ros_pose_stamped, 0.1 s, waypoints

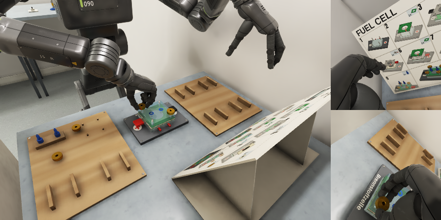R 447 -34 62, 0 0 -100, -9 100 0, 17, tips 15 30 124, 24 62 125, 6 62 125, -10 40 62, -21 40 56. L 618 224 235, 0 -1 -100, -94 -33 0, 96, tips 15 12 123, 21 -106 124, 4 -106 125, -13 -107 122, -28 -105 102. Base. Camera 889 -249 446, -63 45 -64, 56 83 3
right_pose: {position: {x: 0.4474, y: -0.0342, z: 0.0617}, orientation: {x: 0.044, y: -0.999, z: 0.002, w: 0.000}}
right_gripper: {position: 0.0170}
right_thumb: {thumb_x: 0.0148, thumb_y: 0.0301, thumb_z: 0.1238}
right_index: {index_x: 0.0236, index_y: 0.0619, index_z: 0.1251}
right_middle: {middle_x: 0.0055, middle_y: 0.0622, middle_z: 0.1253}
right_ring: {ring_x: -0.0097, ring_y: 0.0397, ring_z: 0.0623}
right_little: {little_x: -0.0209, little_y: 0.0396, little_z: 0.0559}
left_pose: {position: {x: 0.6182, y: 0.2240, z: 0.2346}, orientation: {x: 0.817, y: -0.577, z: 0.001, w: 0.003}}
left_gripper: {position: 0.0960}
left_thumb: {thumb_x: 0.0151, thumb_y: 0.0120, thumb_z: 0.1231}
left_index: {index_x: 0.0214, index_y: -0.1060, index_z: 0.1241}
left_middle: {middle_x: 0.0039, middle_y: -0.1061, middle_z: 0.1249}
left_ring: {ring_x: -0.0131, ring_y: -0.1071, ring_z: 0.1216}
left_little: {little_x: -0.0280, little_y: -0.1045, little_z: 0.1021}
base: {forward: 0.0000, left: 0.0000, turn_left: 0.000}

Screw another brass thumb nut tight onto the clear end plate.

right_pose: {position: {x: 0.4481, y: -0.0340, z: 0.0629}, orientation: {x: -0.091, y: -0.996, z: -0.002, w: 0.001}}
right_gripper: {position: 0.0027}
right_thumb: {thumb_x: 0.0166, thumb_y: 0.0447, thumb_z: 0.1193}
right_index: {index_x: 0.0221, index_y: 0.0532, index_z: 0.1224}
right_middle: {middle_x: 0.0058, middle_y: 0.0526, middle_z: 0.1217}
right_ring: {ring_x: -0.0097, ring_y: 0.0398, ring_z: 0.0596}
right_little: {little_x: -0.0204, little_y: 0.0401, little_z: 0.0540}
left_pose: {position: {x: 0.6184, y: 0.2243, z: 0.2348}, orientation: {x: 0.817, y: -0.577, z: 0.001, w: 0.003}}
left_thumb: {thumb_x: 0.0152, thumb_y: 0.0117, thumb_z: 0.1232}
left_index: {index_x: 0.0213, index_y: -0.1060, index_z: 0.1243}
left_middle: {middle_x: 0.0039, middle_y: -0.1063, middle_z: 0.1259}
left_ring: {ring_x: -0.0130, ring_y: -0.1062, ring_z: 0.1215}
left_little: {little_x: -0.0282, little_y: -0.1049, little_z: 0.1021}
base: {forward: -0.0001, left: -0.0001, turn_left: -0.001}
